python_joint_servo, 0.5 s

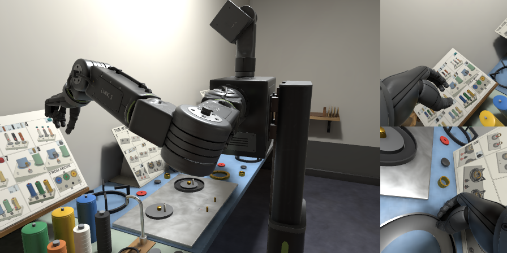R joints 62 66 -95 86 91 -44 -33, 455 -373 13, -22 -26 -94, 60 72 -34, 6, tips 12 29 105, 20 47 104, 5 48 105, -8 34 56, -18 33 50. L joints 98 103 -78 125 91 -51 11, 439 380 399, 34 -9 -94, -91 24 -35, 22, tips 13 -22 104, 20 -56 105, 5 -56 105, -8 -34 55, -18 -33 50. Torso joints 779. Base. Camera -121 932 555, 35 -91 -21, -93 -36 0
right.servo_j([1.090, 1.145, -1.658, 1.495, 1.583, -0.775, -0.584])
right.gripper.move(0.006)
right.move_thumb(0.012, 0.029, 0.105)
right.move_index(0.020, 0.047, 0.104)
right.move_middle(0.005, 0.048, 0.105)
right.move_ring(-0.008, 0.034, 0.056)
right.move_little(-0.018, 0.033, 0.050)
left.servo_j([1.718, 1.794, -1.361, 2.185, 1.581, -0.887, 0.189])
left.gripper.move(0.022)
left.move_thumb(0.013, -0.022, 0.104)
left.move_index(0.020, -0.056, 0.105)
left.move_middle(0.005, -0.056, 0.105)
left.move_ring(-0.008, -0.034, 0.055)
left.move_little(-0.018, -0.033, 0.050)
torso.move(0.779)
base.move(0.000, 0.000, 0.000)

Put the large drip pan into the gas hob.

right.servo_j([1.087, 1.145, -1.659, 1.491, 1.584, -0.775, -0.586])
right.gripper.move(0.000)
right.move_thumb(0.014, 0.046, 0.098)
right.move_index(0.019, 0.042, 0.103)
right.move_middle(0.005, 0.040, 0.102)
right.move_ring(-0.008, 0.034, 0.054)
right.move_little(-0.018, 0.033, 0.049)
left.servo_j([1.719, 1.793, -1.360, 2.185, 1.581, -0.888, 0.191])
left.gripper.move(0.021)
left.move_middle(0.005, -0.057, 0.105)
